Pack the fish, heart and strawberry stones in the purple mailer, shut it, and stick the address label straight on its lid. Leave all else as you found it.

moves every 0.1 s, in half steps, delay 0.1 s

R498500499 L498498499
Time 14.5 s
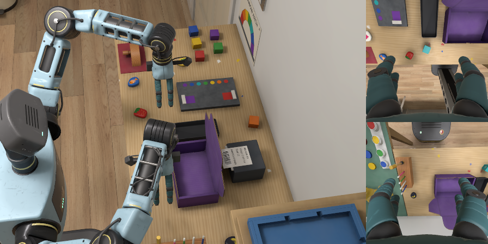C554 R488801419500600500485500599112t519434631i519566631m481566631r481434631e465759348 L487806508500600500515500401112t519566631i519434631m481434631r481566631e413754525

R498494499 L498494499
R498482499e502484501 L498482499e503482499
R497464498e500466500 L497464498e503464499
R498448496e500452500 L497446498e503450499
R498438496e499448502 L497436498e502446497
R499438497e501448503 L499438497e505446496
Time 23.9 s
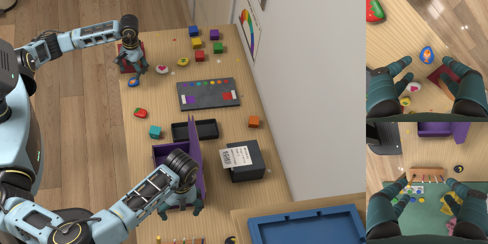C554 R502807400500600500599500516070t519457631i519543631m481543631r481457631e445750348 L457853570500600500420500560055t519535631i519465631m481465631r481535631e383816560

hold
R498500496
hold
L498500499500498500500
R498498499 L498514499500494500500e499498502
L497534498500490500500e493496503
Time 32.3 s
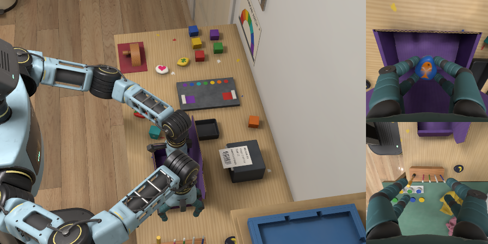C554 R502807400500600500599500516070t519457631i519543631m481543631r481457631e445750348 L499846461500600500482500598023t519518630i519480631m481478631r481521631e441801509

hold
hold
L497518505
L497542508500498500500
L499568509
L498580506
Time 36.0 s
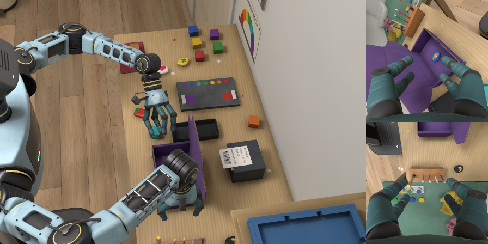C554 R502807400500600500599500516070t519457631i519543631m481543631r481457631e445750348 L487830485526559423435569531050t519533631i519467631m481467631r481533631e404803561

L479490589419426508500
L482492584427426506500
L483494579436426504500
L484498577444424502500
L483500582450420501500
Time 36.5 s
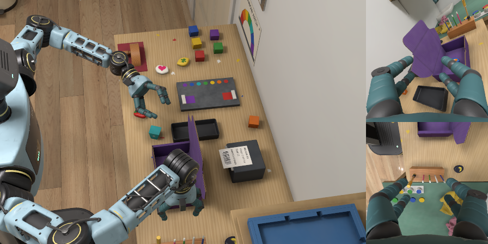C554 R502807400500600500599500516070t519457631i519543631m481543631r481457631e445750348 L483825504568513428437560451050t519533631i519467631m481467631r481533631e374803567

L485500595455408500500
L485500609462398500500
L486504622469396504500
L491506629476402511500
L498510634486418526500e512552441
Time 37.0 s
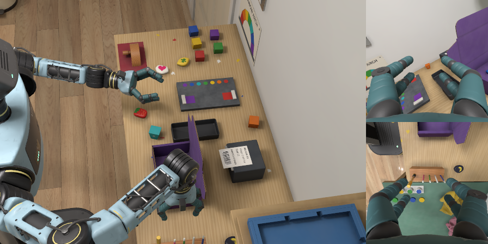C554 R502807400500600500599500516070t519457631i519543631m481543631r481457631e445750348 L482824526599498486488536407050t519533631i519467631m481467631r481533631e352827546

L504514635494436543500e538496529
L509518639505458563500e555430611
L511520640513476577500e568376646
L512522633515490588500
L512524626512496593500
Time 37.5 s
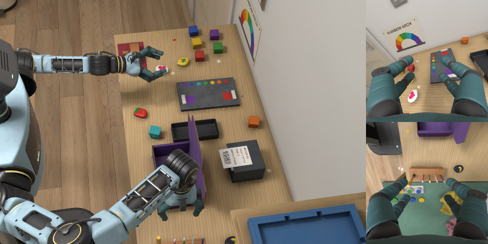C554 R502807400500600500599500516070t519457631i519543631m481543631r481457631e445750348 L484828557591531529517537409050t519533631i519467631m481467631r481533631e359823553

L502536615501500598500e606392565
L495550604490504601500e620466517
L493564574475506598500
L499570547461506594500
L503570525455500582500
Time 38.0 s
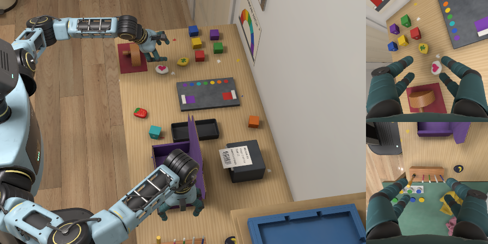C554 R502807400500600500599500516070t519457631i519543631m481543631r481457631e445750348 L484840583546584528486538409050t519533631i519467631m481467631r481533631e383804566

L505560510456492565500
L504544498465486544500
L503524492479490525500
hold
L499502494501498503500
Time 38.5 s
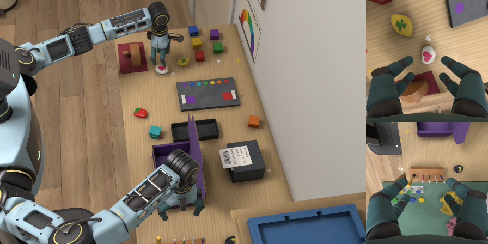C554 R502807400500600500599500516070t519457631i519543631m481543631r481457631e445750348 L484853587501600500480500402050t519533631i519467631m481467631r481533631e412803556

hold
hold
L501514498501508498500
L500530500500518500500
L500550500500522500500
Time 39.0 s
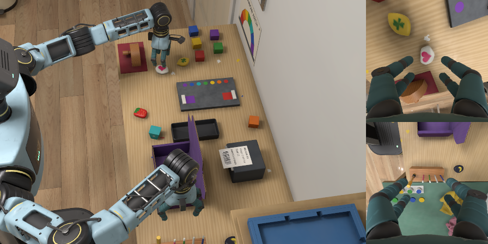C554 R502807400500600500599500516070t519457631i519543631m481543631r481457631e445750348 L484854586500600500478500402050t519533631i519467631m481467631r481533631e414803555

L499562502500520500500
L500560500
L498550499501506498500
L498536499
L497526498
